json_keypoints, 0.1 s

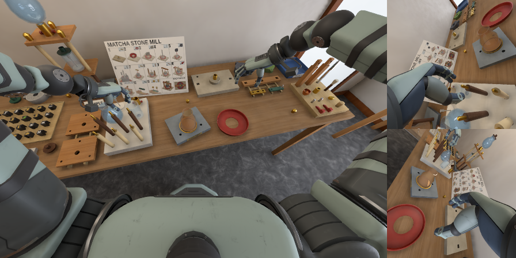R 543 -214 262, 1 0 -100, 33 94 0, 64, tips 12 1 105, 20 78 105, 5 78 106, -8 34 55. L 453 278 235, 0 0 -100, -86 52 0, 37, tips 13 -15 104, 20 -64 106, 5 -64 105, -9 -34 56. Base. Head 0 60. Camera 121 0 624, 49 0 -87, 0 -100 0
{"right": {"points": [541.9, -214.0, 381.9, 529.1, -253.8, 261.8, 556.7, -174.4, 262.0], "thumb": [12.4, 1.2, 104.7], "index": [20.2, 77.8, 105.4], "middle": [5.3, 77.8, 105.6], "ring": [-8.4, 34.1, 55.4]}, "left": {"points": [452.6, 277.8, 354.8, 428.3, 292.6, 234.8, 476.8, 263.3, 234.8], "thumb": [12.7, -14.7, 104.5], "index": [20.1, -64.1, 105.6], "middle": [5.3, -63.7, 105.2], "ring": [-8.6, -34.0, 55.8]}, "base": [0.0, 0.0, 0.000], "head": [0.001, 1.050]}

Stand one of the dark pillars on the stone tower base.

{"right": {"points": [541.9, -214.2, 381.9, 529.0, -253.8, 261.8, 556.8, -174.4, 262.1], "thumb": [12.3, 1.4, 104.7], "index": [20.2, 78.0, 105.4], "middle": [5.3, 78.1, 105.6], "ring": [-8.4, 34.0, 55.5]}, "left": {"points": [452.6, 278.4, 347.3, 428.4, 293.2, 227.3, 476.9, 263.9, 227.3], "thumb": [12.8, -14.4, 104.5], "index": [19.6, -63.5, 105.5], "middle": [5.3, -63.9, 105.3], "ring": [-8.1, -34.0, 55.6]}, "base": [0.0, 0.3, 0.000], "head": [0.003, 1.048]}
